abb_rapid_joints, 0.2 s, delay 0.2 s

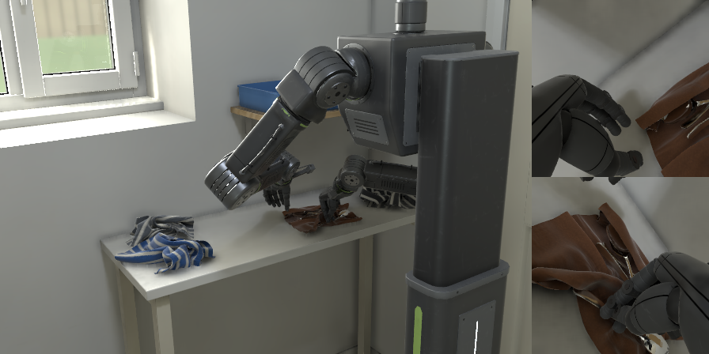R joints -1 14 -38 106 -20 -68 38, 422 -80 816, 7 -12 -99, 100 8 6, 0, tips 13 45 101, 21 38 104, 4 34 101, -8 34 52, -18 33 47. L joints 32 30 -66 100 10 -54 65, 496 33 862, 6 -22 -97, -98 17 -10, 25, tips 12 -20 105, 18 -58 105, 4 -58 106, -11 -59 102, -23 -60 92. Torso joints 824. Base. Camera -828 902 1420, 82 -50 -29, -53 -85 -3
T_ROB_R: MoveAbsJ [-1.1,13.8,-38.5,106.3,-20.1,-67.8,38.4], vmax, fine, tool0;
T_ROB_R: g_MoveTo 0.0;
T_ROB_R: Set_thumb [13.3,45.3,101.1];
T_ROB_R: Set_index [21.1,37.8,104.0];
T_ROB_R: Set_middle [4.3,33.7,101.4];
T_ROB_R: Set_ring [-8.3,33.8,51.6];
T_ROB_R: Set_little [-17.7,33.2,46.6];
T_ROB_L: MoveAbsJ [32.2,30.1,-65.8,100.2,10.3,-54.0,64.7], vmax, fine, tool0;
T_ROB_L: g_MoveTo 25.1;
T_ROB_L: Set_thumb [12.2,-20.3,104.6];
T_ROB_L: Set_index [18.1,-58.1,105.4];
T_ROB_L: Set_middle [3.6,-58.1,105.8];
T_ROB_L: Set_ring [-10.8,-59.2,101.8];
T_ROB_L: Set_little [-23.4,-60.4,91.7];
Set_torso [823.7];
Set_base [0.0,0.0,0.0];

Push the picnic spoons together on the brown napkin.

T_ROB_R: MoveAbsJ [-1.2,14.0,-38.3,107.9,-19.7,-69.1,37.8], vmax, fine, tool0;
T_ROB_R: Set_thumb [14.0,54.4,96.6];
T_ROB_R: Set_index [18.0,32.0,101.2];
T_ROB_R: Set_middle [4.2,32.6,101.0];
T_ROB_R: Set_ring [-8.1,33.9,48.7];
T_ROB_R: Set_little [-17.6,33.7,43.6];
T_ROB_L: g_MoveTo 25.4;
T_ROB_L: Set_thumb [12.4,-20.4,104.6];
T_ROB_L: Set_index [18.1,-57.7,105.3];
T_ROB_L: Set_middle [3.7,-58.1,105.8];
T_ROB_L: Set_ring [-10.8,-59.3,101.7];
T_ROB_L: Set_little [-23.3,-60.2,91.7];
Set_base [0.0,0.1,0.0];
